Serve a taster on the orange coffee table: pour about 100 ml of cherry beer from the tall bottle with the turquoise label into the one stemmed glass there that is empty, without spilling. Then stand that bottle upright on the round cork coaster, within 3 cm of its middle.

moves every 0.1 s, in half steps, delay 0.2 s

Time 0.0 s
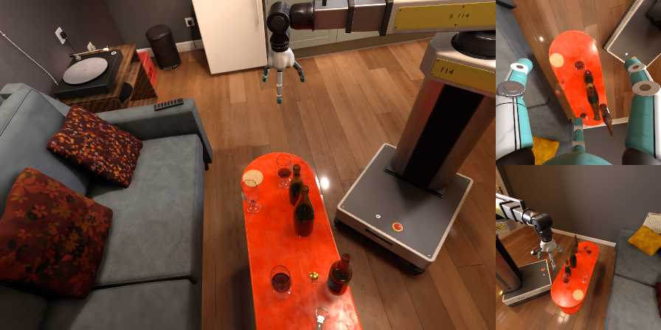C551 R505664471500600500576500435142t500418647i571541647m429541647e530603467

hold
R499500496502502500500
R499500489504502501500
R498500473510506502500
R497498454515512506500
R494496433520516509500
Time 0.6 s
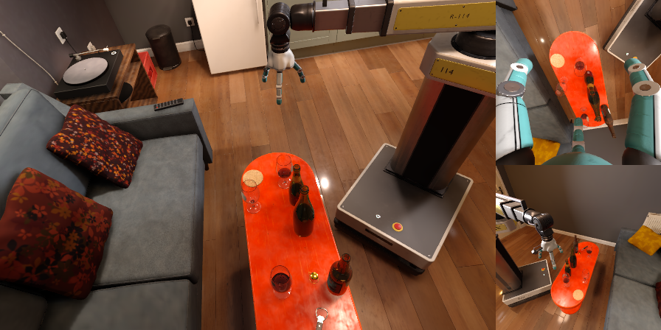C551 R505664470499600502575502434142t500418647i571541647m429541647e530603465

R493492418525520514500
R495488410526522519500
R498484409525520523500
R500480407522518528500
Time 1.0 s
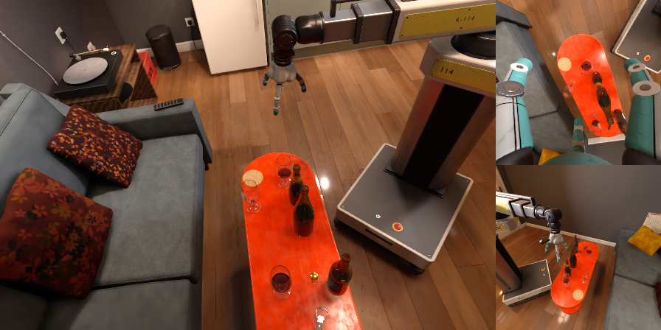C551 R504663455493598518565519427142t500418647i571541647m429541647e532603448

R501478405519516531500
R505474406514514534500
R505472404512514536500
R509470403507512537500
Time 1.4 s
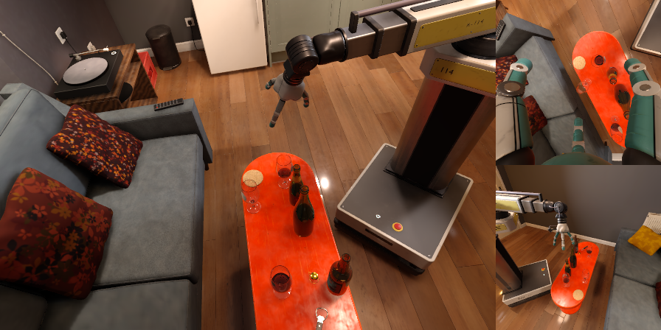C551 R503659439479592534551540424142t500418647i571541647m429541647e540603423

R511466404504508540500
R515464405500506541500
R520462402496504540500
R523462401494502540500
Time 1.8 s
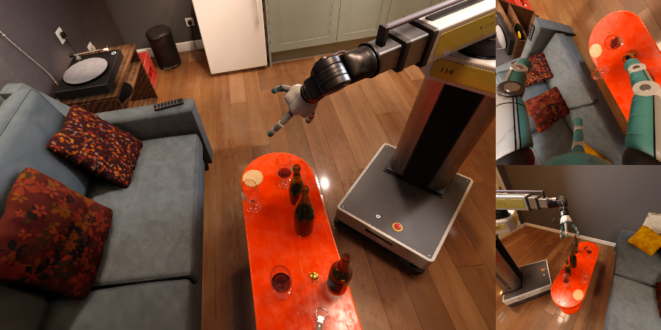C551 R505651416456579542529557423142t500418647i571541647m429541647e552603403

R528460404490500539500
R532458403488498540500
R536458404484496539500
R540458405483494537500
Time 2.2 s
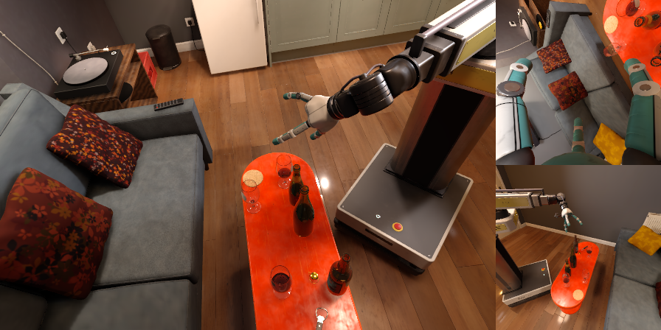C551 R509643395435565540511559420142t500418647i571541647m429541647e567603387

R543456408481494536500
R548456407477490535500
R554456408475488533500
R559456412476486531500
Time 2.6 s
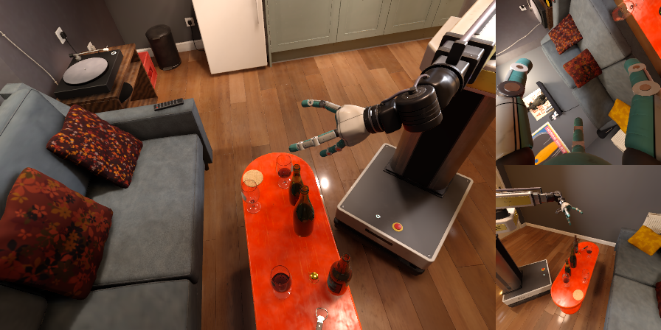C551 R518633375418549530499550413142t500418647i571541647m429541647e583603376

R560456414474486529500
R566456415470484528500
R570456418471482526500
R573456421470480523500
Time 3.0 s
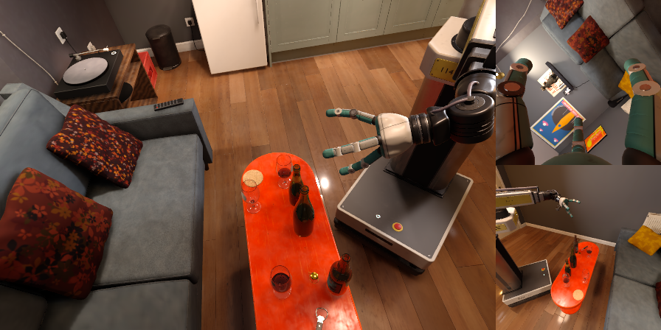C551 R530624356407534513498532405142t500418647i571541647m429541647e599603369

R576458424470480521500
R574460434471480518500
R567466445476480515500
R549474461481486510500
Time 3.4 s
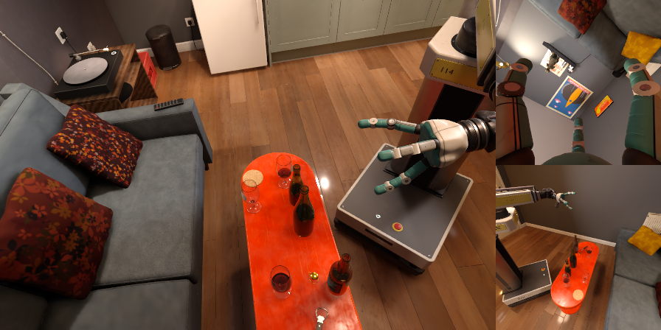C551 R546614339402519494508511401142t500418647i571541647m429541647e614603365

R529484476488492505500
R513492489495496503500
hold
hold
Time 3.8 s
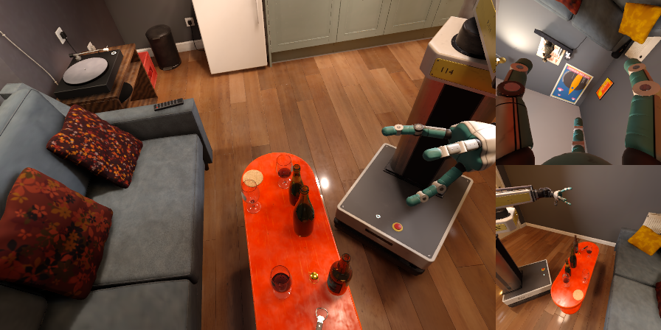C551 R554610331402511484516500401142t500418647i571541647m429541647e623603364

hold
R500500500
R500504500
R500512500e500512502
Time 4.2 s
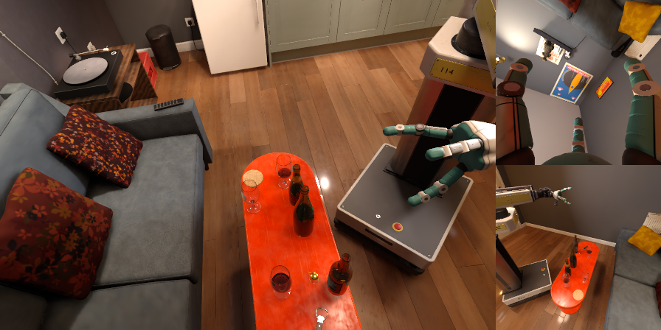C551 R555609331402510484516500401142t500418647i571541647m429541647e623603364

R500520500e500520502
R500528500e500528502
R500536500e500536502
R500542500e500542502
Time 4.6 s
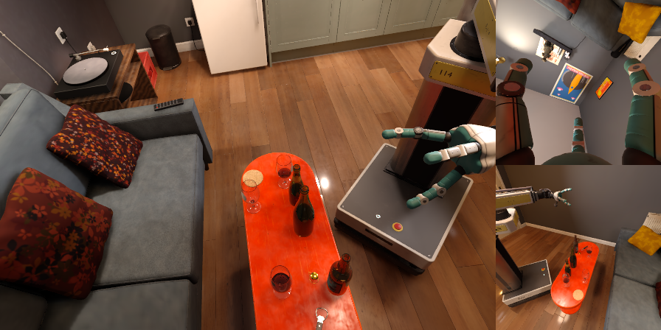C551 R555612331402511484516500401142t500418647i571541647m429541647e623605364

R500548500e500544502
R500556500e500546502
R500556500e500546502
R500554500e500546502
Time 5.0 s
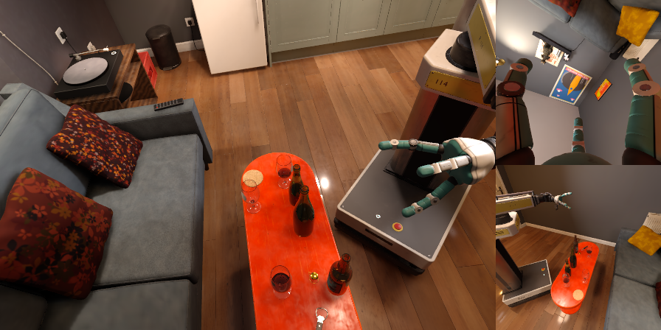C551 R555620331402511484516500401142t500418647i571541647m429541647e624613364

R500552500e500546502
R500552500e500546502
R500552500e500546502
R500550500e500546502
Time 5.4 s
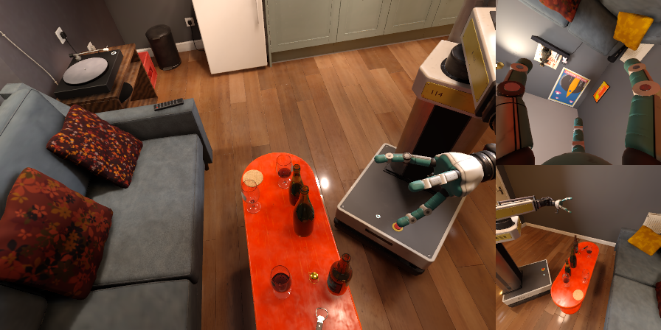C551 R555632331402512484516500401142t500418647i571541647m429541647e623624364

R500550500e500546502
R500550500e500546502
R500550500e500546502
R500550500e500546502
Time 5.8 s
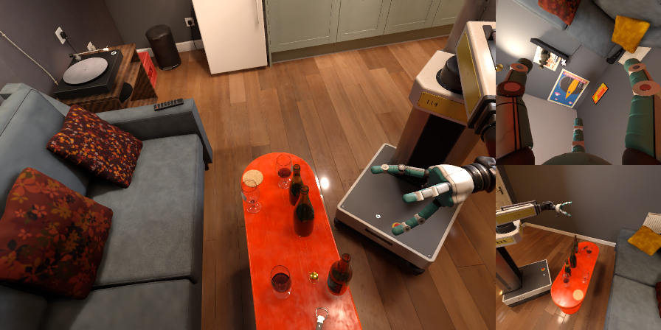C551 R555641331402512484516500401142t500418647i571541647m429541647e623634364

R500552500e500546502
R500552500e500546502
R500552500e500546502
R500552500e500546502
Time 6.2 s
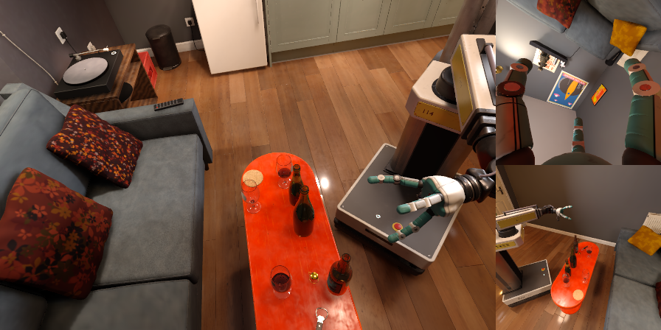C551 R555652331402512484516500401142t500418647i571541647m429541647e623644364

R500550500e500546502
R500550500e500546502
R500550500e500546502
R500552500e500546502
